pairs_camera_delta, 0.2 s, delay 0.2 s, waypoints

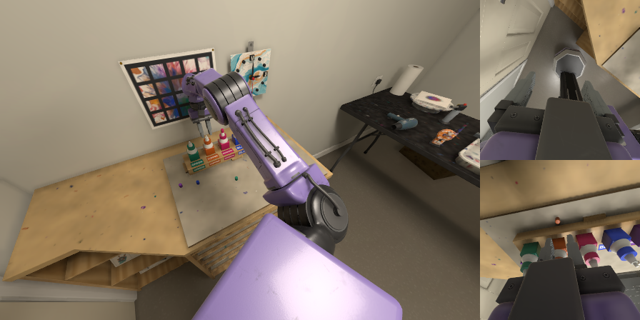R -160 -126 751, 8 76 65, 88 -36 31, 28. L -368 200 157, 0 66 75, 62 -59 52, 94. Base. Head -52 48. Camera 1480, 0 -66 -75

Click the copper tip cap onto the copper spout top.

R: position x=-4 y=+32 z=+36 rotation rx=-0.4 ry=+0.0 rz=+0.1 grip=+1 | L: position x=+0 y=+1 z=-1 | base forward=+0 left=+0 turn_left=+0.0
